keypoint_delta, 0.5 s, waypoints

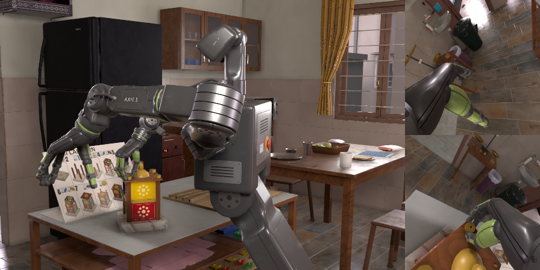R -270 366 1686, 1 100 0, -76 0 -65, 16, tips 13 31 124, 24 62 125, 5 62 125, -10 40 59, -21 40 53. L -308 248 1075, 0 100 0, 95 1 -31, 96, tips 15 12 123, 21 -106 124, 4 -106 125, -13 -107 122, -28 -104 102. Base. Camera 574, 0 12 99, 100 -1 0

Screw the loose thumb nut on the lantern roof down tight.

R501500500493500477506500520t504513497i498494498m500495498r500501498l500501498 L499500500 B500500500
